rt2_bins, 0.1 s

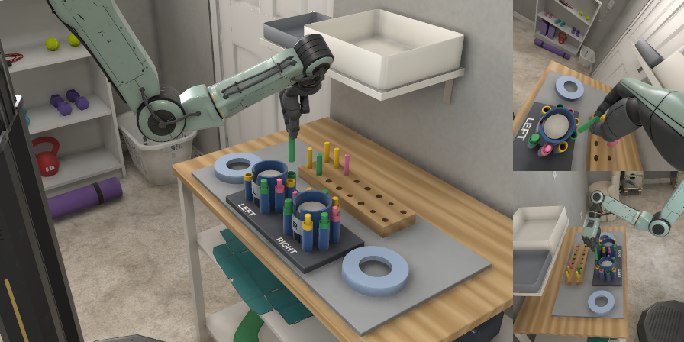R 545 132 225, 1 0 -100, -1 100 0, 1, tips 20 42 148, 22 72 150, 8 53 76, -13 50 68. Base. Camera 259 -1115 857, 13 85 -51, 98 -17 -4

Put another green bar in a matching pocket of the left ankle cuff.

0 128 128 128 128 128 128 255 128 128 128 128 128 128 128 128 128 128 128 128 128 128 128
